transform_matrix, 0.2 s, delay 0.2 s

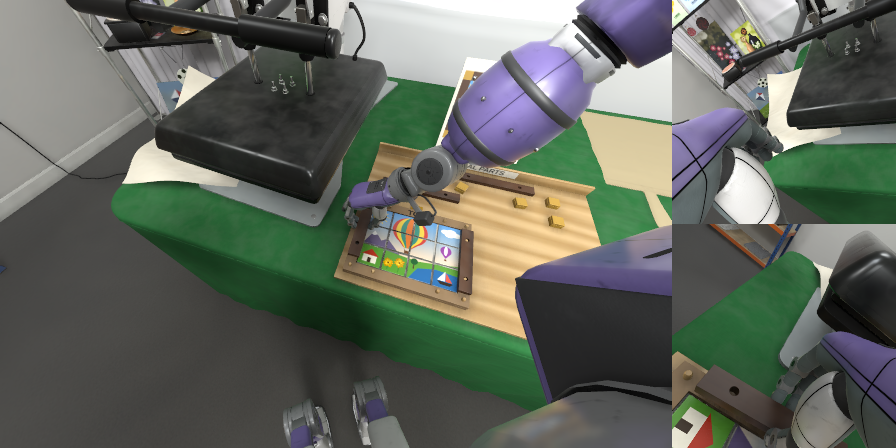R 434 -165 54, 0 -1 -100, 57 82 -1, 22, tips 15 29 124, 24 66 125, 6 66 124, -10 42 56. L 357 239 407, 0 0 -100, -100 0 0, 96, tips 15 12 123, 21 -106 124, 4 -106 125, -13 -107 122. Base. Head -16 57. Camera 158 -19 519, 52 -15 -84, -28 -96 0
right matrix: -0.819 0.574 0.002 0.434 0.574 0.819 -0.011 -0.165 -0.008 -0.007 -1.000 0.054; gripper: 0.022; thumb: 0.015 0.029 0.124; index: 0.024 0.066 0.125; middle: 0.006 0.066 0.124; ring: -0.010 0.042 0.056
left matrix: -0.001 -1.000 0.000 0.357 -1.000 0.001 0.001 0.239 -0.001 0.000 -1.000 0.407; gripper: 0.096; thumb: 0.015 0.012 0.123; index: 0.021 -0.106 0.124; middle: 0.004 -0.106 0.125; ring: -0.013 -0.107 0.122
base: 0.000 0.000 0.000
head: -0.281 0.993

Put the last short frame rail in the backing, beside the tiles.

right matrix: -0.825 0.565 -0.003 0.434 0.565 0.825 0.001 -0.162 0.003 -0.001 -1.000 0.047; gripper: 0.008; thumb: 0.016 0.040 0.121; index: 0.023 0.060 0.124; middle: 0.006 0.061 0.123; ring: -0.010 0.041 0.057
left matrix: -0.001 -1.000 0.000 0.357 -1.000 0.001 0.000 0.239 0.000 0.000 -1.000 0.408
